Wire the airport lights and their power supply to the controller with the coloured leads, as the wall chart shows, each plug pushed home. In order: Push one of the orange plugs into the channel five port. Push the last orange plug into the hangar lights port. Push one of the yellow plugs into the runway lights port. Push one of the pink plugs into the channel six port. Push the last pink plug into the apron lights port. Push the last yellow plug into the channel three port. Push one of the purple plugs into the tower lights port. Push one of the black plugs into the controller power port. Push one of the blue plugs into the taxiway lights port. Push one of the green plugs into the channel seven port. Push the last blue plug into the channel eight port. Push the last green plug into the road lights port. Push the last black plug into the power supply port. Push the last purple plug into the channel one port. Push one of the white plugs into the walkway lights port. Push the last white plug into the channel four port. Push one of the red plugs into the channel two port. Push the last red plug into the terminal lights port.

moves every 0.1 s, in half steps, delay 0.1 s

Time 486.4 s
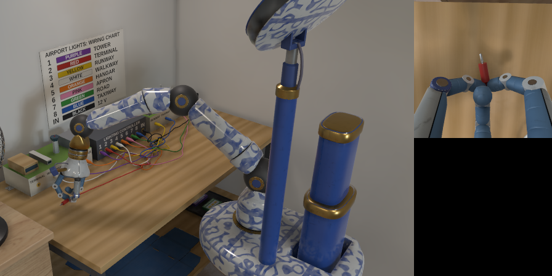C527 R398729577483595474456516588010t500496631i511509631m518489595e487648598

R462496485499542501500
R466496489499540501500
R480496495500526503500
hold
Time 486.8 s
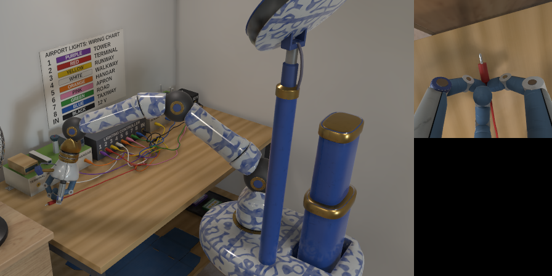C527 R390728574475595479483517597010t500496631i511509631m518489595e484650592

R500498500501502501500
hold
hold
R499498504499514501500
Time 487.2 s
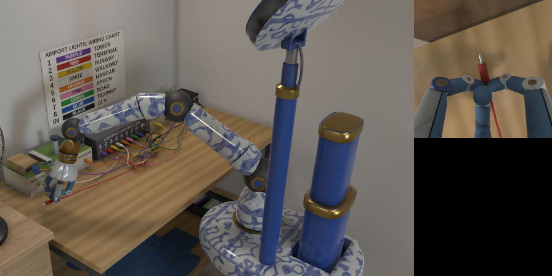C527 R389728574474595481487516598010t500496631i511509631m518489595e484649591

R494498509499530501500
R490498513499546504500
R486498517499558504500
R483498523499570507500
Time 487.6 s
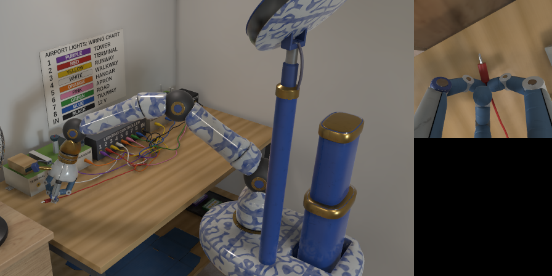C527 R388728576469594486506517598010t500496631i511509631m518489595e486647589

R482502527499578507500
R479506533500580508500
R475510540503578508500
R474514541506570508500
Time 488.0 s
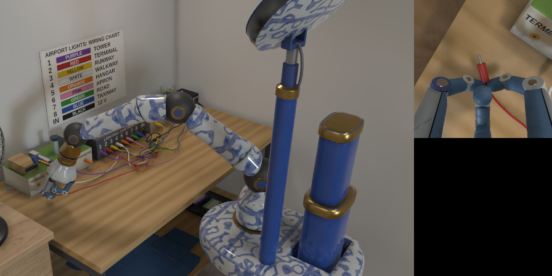C527 R384728582461592503554520582010t500496631i511509631m518489595e486646580

R477514539506560508500
R481514534504548507500
R485512527504538504500
R493508516503522503500
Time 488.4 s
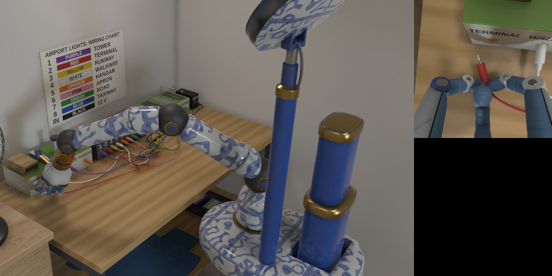C527 R379731591462590522582523552010t500496631i511509631m518489595e481652572

hold
hold
hold
R496500501499506496500
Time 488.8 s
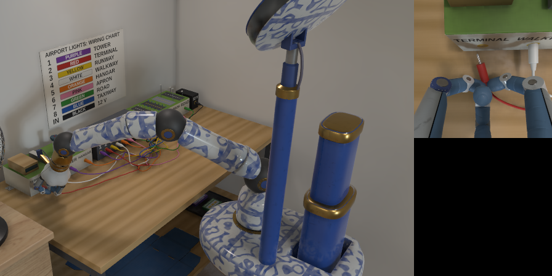C527 R378732593463589526587523544010t500496631i511509631m518489595e480655570

R493500504494512492500
R492502506493516490500
R494502506493514490500
R494502503494512492500
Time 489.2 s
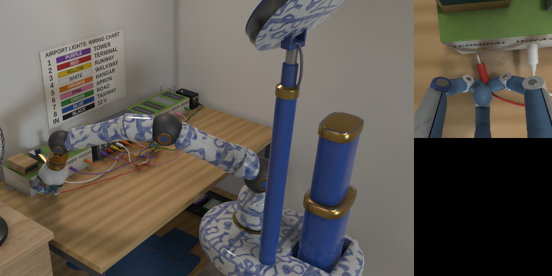C527 R377732594469591526591520537010t500496631i511509631m518489595e477660571

R494502503494510494500
R494500503497506497500
R493498504500500500500
R492496503504490507500
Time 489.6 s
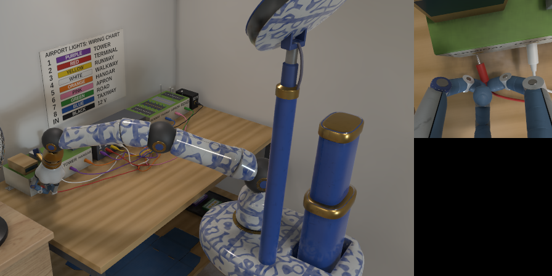C527 R376733594475594525594518530010t500496631i511509631m518489595e473667573

R492494500512480514500
R493492499516474518500
R494494500513474518500t500502498i498496499
R497496500507482513500i499495499
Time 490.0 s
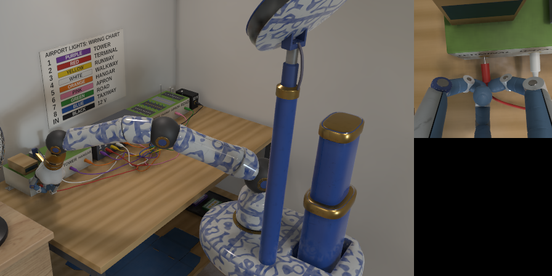C527 R374732594465589527588522542010t500497630i510511631m518489595e476660571

hold
hold
Rt500503498i500495499
R499500504500498500500i500496500
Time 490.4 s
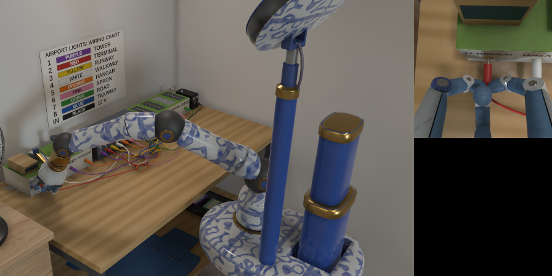C527 R374731594458586527583525549010t500496630i510511631m518489595e479656570

R496500504500490500500
R493500507500482500500
R490500507500478500500
R492500509500480500500
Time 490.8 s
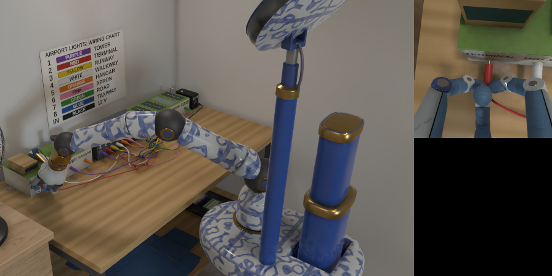C527 R374731594456586524580525555010t500497631i509512631m518489595e479655572

R489500509
R487502510
R486502509
R485500510
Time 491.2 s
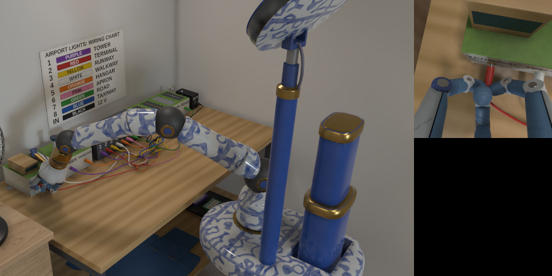C527 R373732595454587520575525562010t500497630i507514629m518489595e479655575

R483502512
R486502512
R487502510i502495502
hold
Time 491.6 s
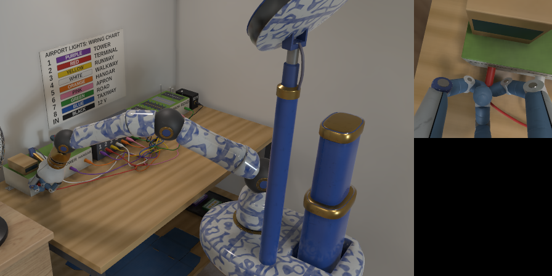C527 R371731595454587520575525561010t500498630i506514629m518489595e478657575

R493502507t500501500
R499500507
R501500504
R504502501
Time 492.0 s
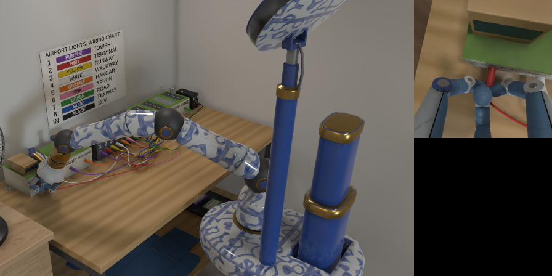C527 R371731595454586520575525561010t500498630i506515629m518489595e478656575

R507502498500502500500
R507502498499504499500
R504500499i500497500
Re500500506
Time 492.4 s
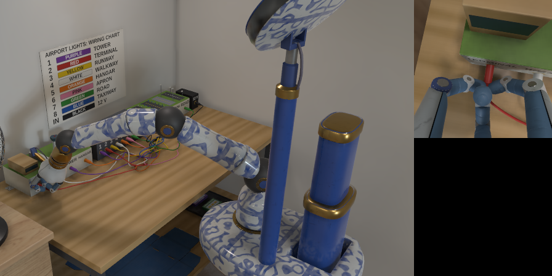C527 R372731595454586521575525560010t500496631i508512631m518489595e479655575

hold
Ri498497499
hold
hold
Rt500490502i501495501m479512532
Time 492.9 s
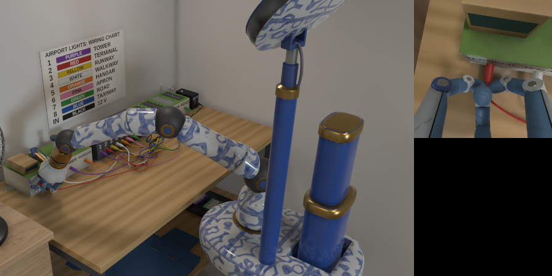C527 R373731595455587521576525560010t500496631i509512632m518489595e479655575

Rt500482501i506497501m473516533
Rt500476501i513501501m463521532
R499500499t500481500i520504501m474515514
Rt500490500i520504500m475515508
